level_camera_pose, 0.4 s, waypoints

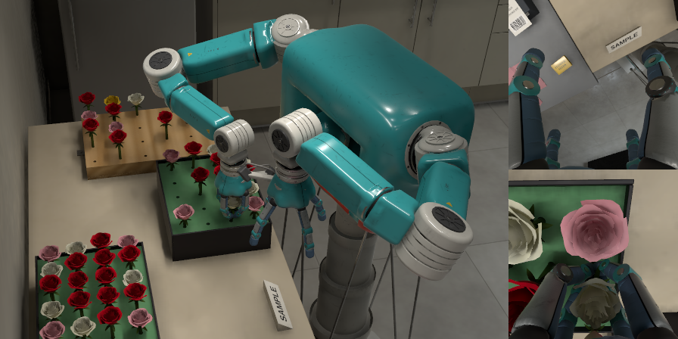R -14 1199 1397, 0 100 -1, -54 -1 -84, 0, tips 0 -5 122, 7 0 123, 0 8 123, -7 0 123. L 94 954 1071, 0 100 0, -49 0 87, 126, tips 0 73 123, 73 0 123, 0 -73 123, -73 0 123. Base. Camera 1259, 2 61 79, 100 -3 0
R496800599500600499446499416000t500500500i500500500m500500500r500500500 L523738518500600500451500587126t500500500i500500500m500500500r500500500 B500500500

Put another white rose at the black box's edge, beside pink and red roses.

R496805600500600499446499416000t500512492i485504491m500479486r516504490
